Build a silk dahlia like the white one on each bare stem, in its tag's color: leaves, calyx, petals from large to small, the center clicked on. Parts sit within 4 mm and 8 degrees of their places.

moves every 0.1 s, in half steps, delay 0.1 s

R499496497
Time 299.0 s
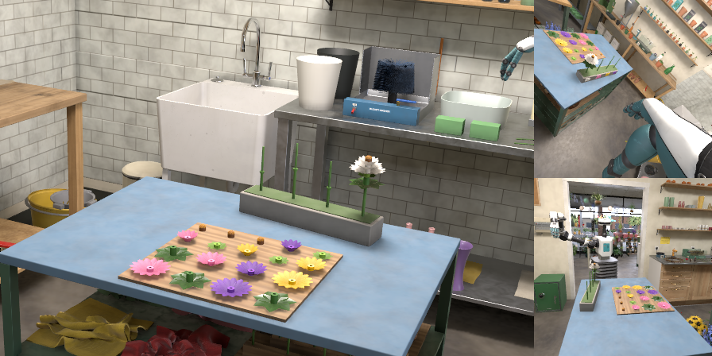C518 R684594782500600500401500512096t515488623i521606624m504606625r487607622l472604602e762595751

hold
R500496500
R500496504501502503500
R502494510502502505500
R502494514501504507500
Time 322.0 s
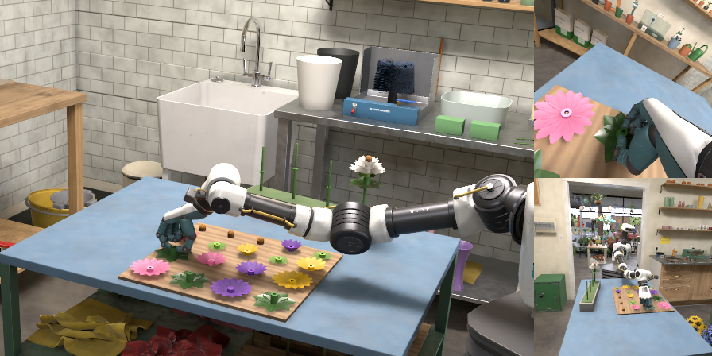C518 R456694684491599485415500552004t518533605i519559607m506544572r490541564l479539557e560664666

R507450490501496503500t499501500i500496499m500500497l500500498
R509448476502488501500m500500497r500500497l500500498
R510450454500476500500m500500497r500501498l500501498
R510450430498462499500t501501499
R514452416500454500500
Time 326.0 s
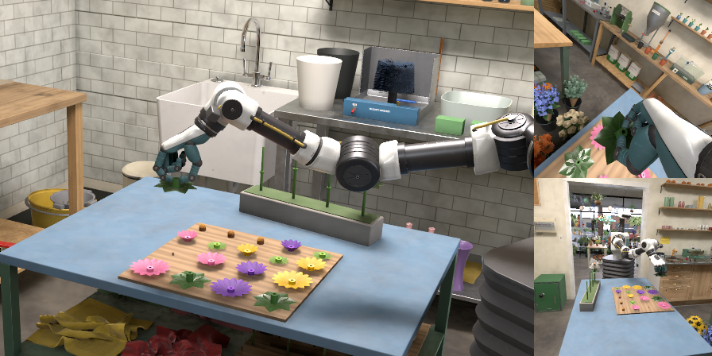C518 R458642660498599483400500509003t517532607i519558608m506544567r490541559l479541554e559623657

hold
B498499498
R505494498 B492495493
B484489486
B475484478
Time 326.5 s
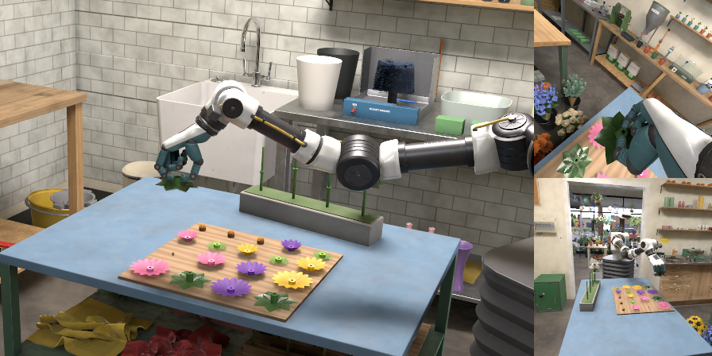C518 R459642662498599484401500510003t517532607i519558608m506544567r490541559l479541554e559623659

B468480472
B465479469
B465478470
B469481473
B475485478
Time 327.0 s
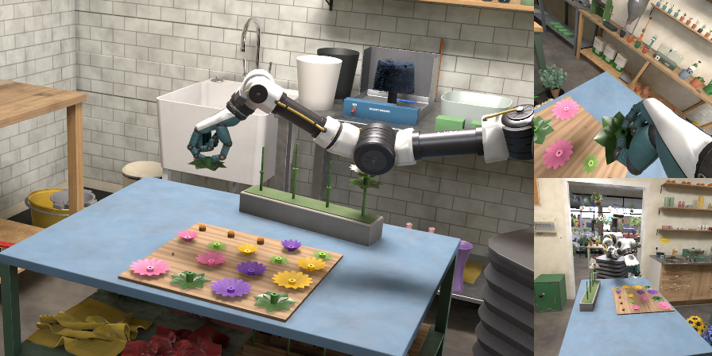C518 R473642701496598483402500520003t517532607i519558608m506544567r490541559l479541554e572623687

B484490485
B493495493
B495496495
B490492490
B483485483
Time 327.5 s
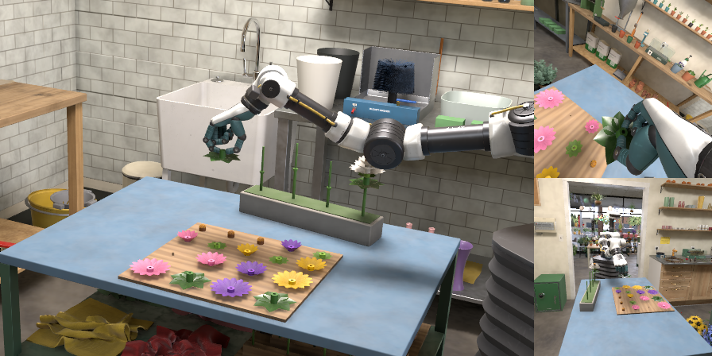C518 R481642718496599484403500525003t517532607i519558608m506544567r490541559l479541554e579623699

B477479477
B472476473
B469475471
B470475472
B474478475
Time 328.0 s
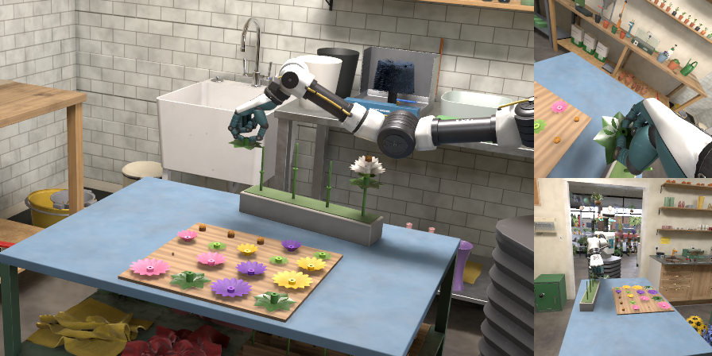C518 R497642754494599484406500533003t517532607i519558608m506544567r490541559l479541554e591623723

B479482479
B486488485
Rt501502498i500497498 B493494493
hold
hold
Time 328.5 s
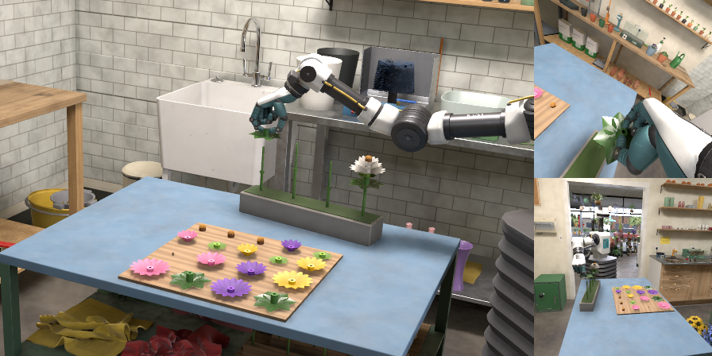C518 R508642773493598484408500538003t518533607i518558608m506544567r490541559l479541554e602623740

hold
hold
hold
hold
hold
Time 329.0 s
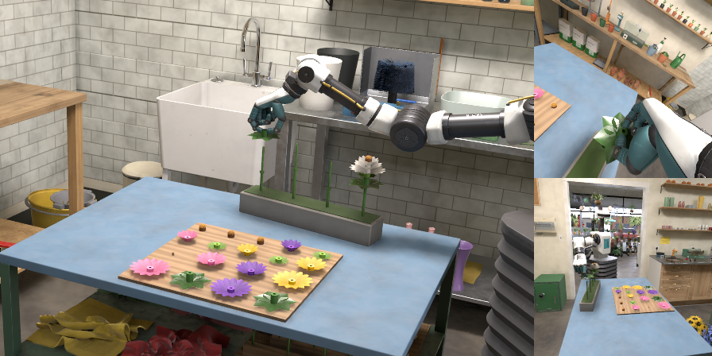C518 R507642772493599484408500538003t518533606i518559608m506544567r490541559l479541554e601622739

hold
hold
R504504495
R504514495
R502520496
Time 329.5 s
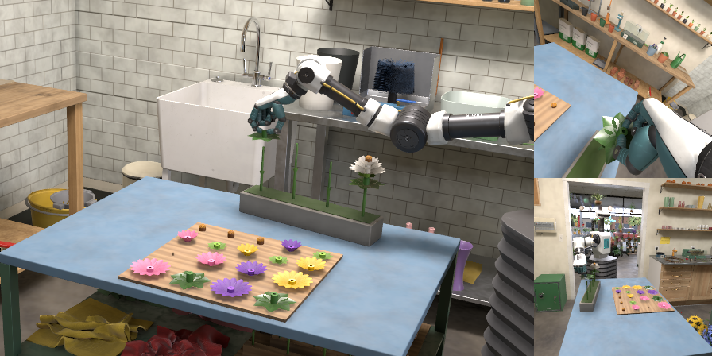C518 R507643771493599484408500538003t518533606i518559608m506544567r490541559l479541554e602623740

R502516496
R503508495t499500500
R504500495
hold
hold
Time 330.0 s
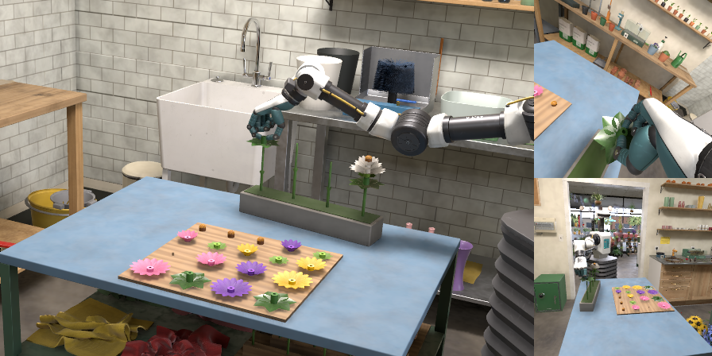C518 R506646771493599484408500538003t517533606i518558608m506544567r490541559l479541554e602625739

hold
R504498500498500499500
R504500500499500497500
R503504497499500497500
R503508497
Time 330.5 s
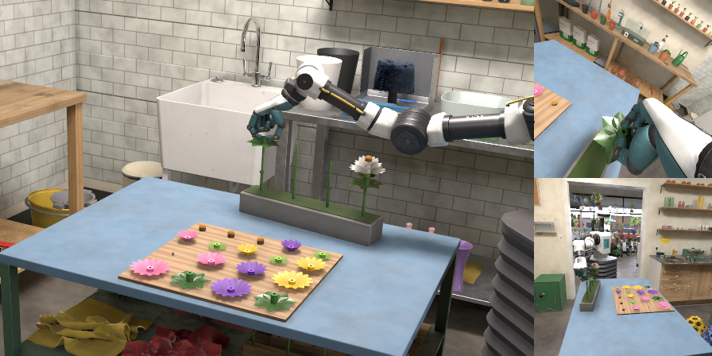C518 R506647771494598484408501538003t517533607i518558608m506544567r490541559l479541554e602624739

R505508498
R505506498
hold
hold
hold
R505516498
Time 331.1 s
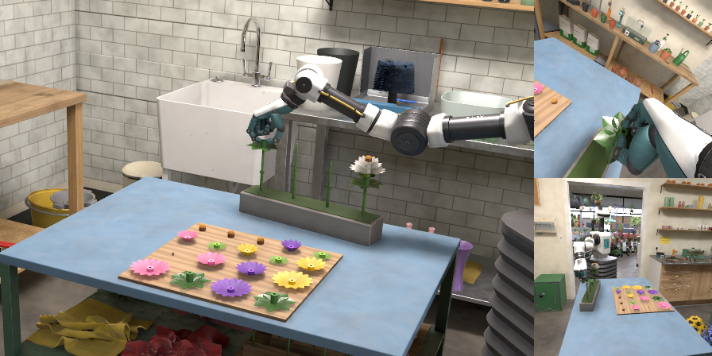C518 R506649771495599484408502538003t517533607i518558608m506544567r490541559l479541554e602625739

R505538498
R505556498
R503558497
R503556497
R505546498t501501499i501498499
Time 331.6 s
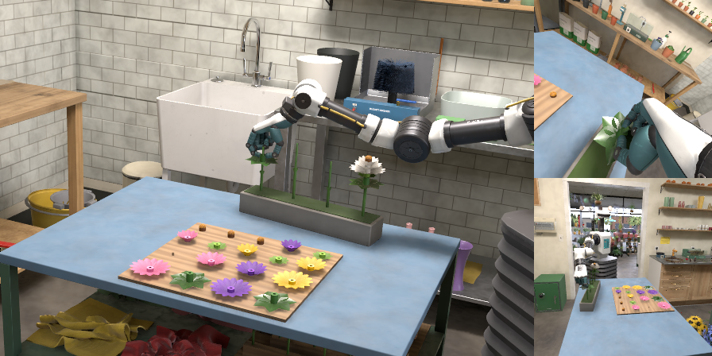C518 R506659771495599484408502538003t517533607i518558608m506544567r490541559l479541554e604630740

R505526498t500501500i500499500
R505508498500498500500t500499500i500501500
Rt499496501i499503500
Rt499494501i499505500
Rt500492500i499509499m500500503r500500502l500500502
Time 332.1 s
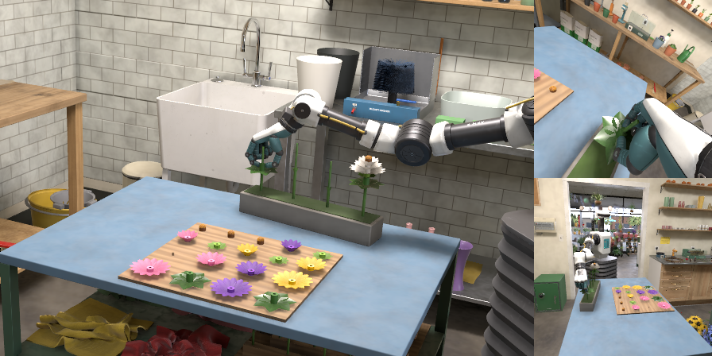C518 R506666771495599483407502537007t517530607i518560608m506544567r490541559l479541554e605632740

Rt500497499i499507500m500500505r500499505l500500503
Rm500500505
Ri500501500m500500504r500499504
R505494498l500500502
Rr500500502
R505494498m500500501
Rl501499502
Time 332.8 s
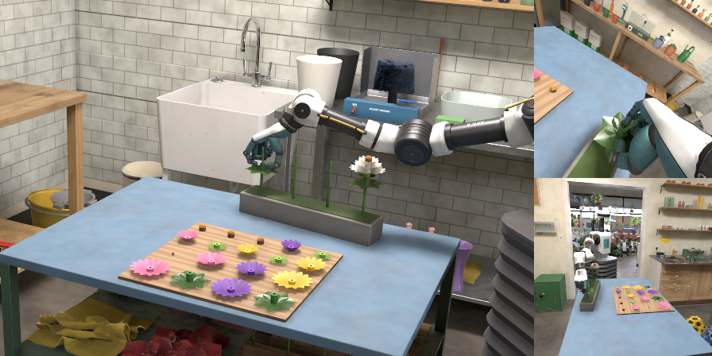C518 R506666771495599483407502537015t517526606i517568607m506543574r491540566l478540558e605632740

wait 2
R505480498
R505462498
R505440498
R505430498
R505424498
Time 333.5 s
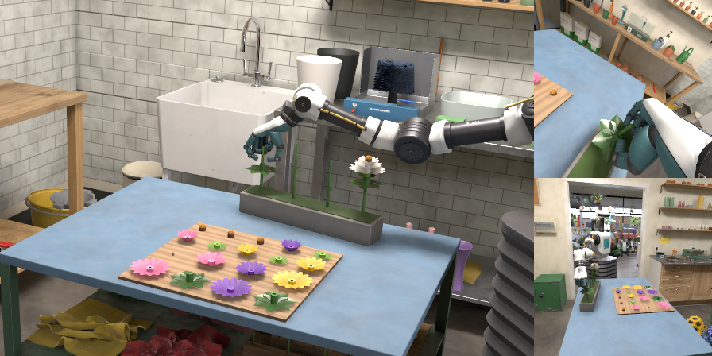C518 R506662771495599484407502537015t517526606i517568607m506543574r491540566l479539560e604630740

R502424492500498500500
R484436462500492500500
R464450426500484500500
R452470394500478500500
R453484377502476501500
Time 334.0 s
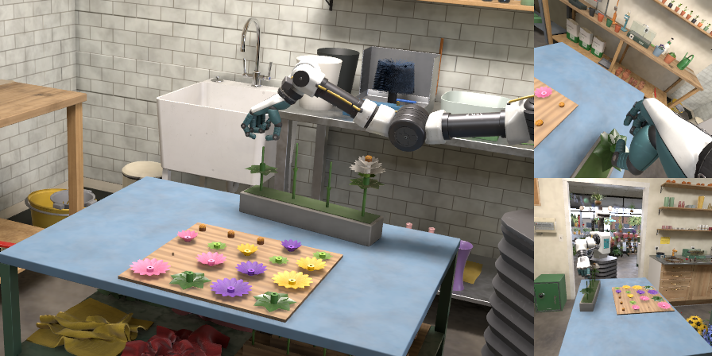C518 R503645765496598483405502532015t517526606i517568607m506543574r491540566l479539560e598620734

R471504368502472501500
R490518368499470502500
R512534373499470502500
R523542374499470502500
R526546371500470500500
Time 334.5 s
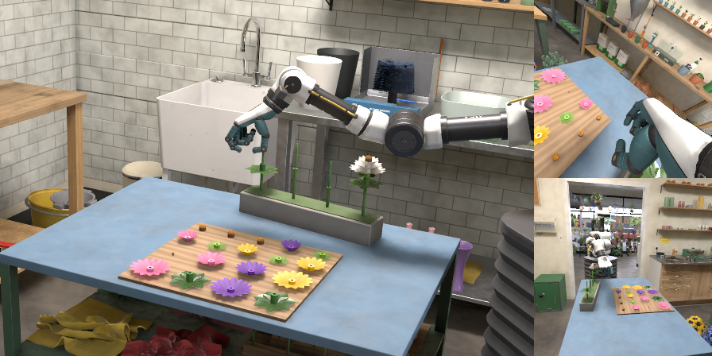C518 R496647733499599483400501509015t517526606i517568607m506543574r491540566l479539560e595623720

R526544371498472499500
R524544370498472499500
R526544371500472500500
R526544371499472502500
R526544376499474502500
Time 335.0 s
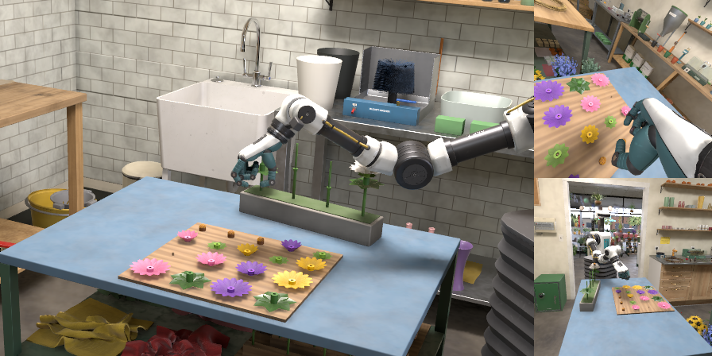C518 R502659700504599483401501484015t517526606i517568607m506543574r491540566l479539560e599639709

R525546373498472499500
R525546373500472500500
R524544370500472500500
R524544370500472500500
R524542370499472502500
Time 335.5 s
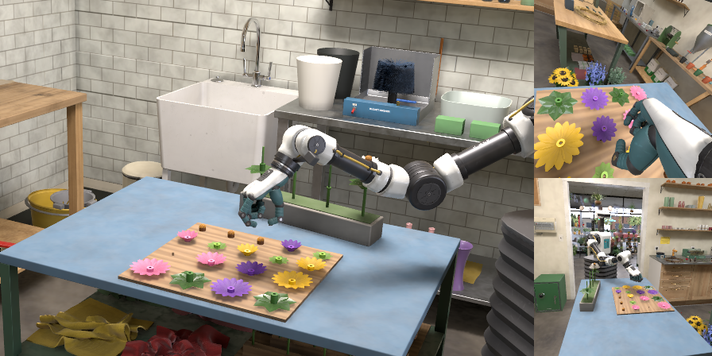C518 R508672669507599485408501461015t517526606i517568607m506543574r491540566l479539560e603646692

R525544373499474502500
R526544377499474502500
R524542381500474500500
R519532405500480500500
R515520434499486502500
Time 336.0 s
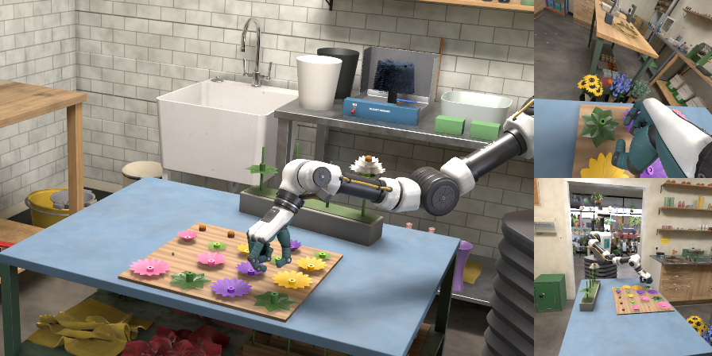C518 R514684637511598486420500440015t517526606i517568607m506543574r491540566l479539560e605642676

R510508469
R505500489
hold
R503496499500500500500
hold
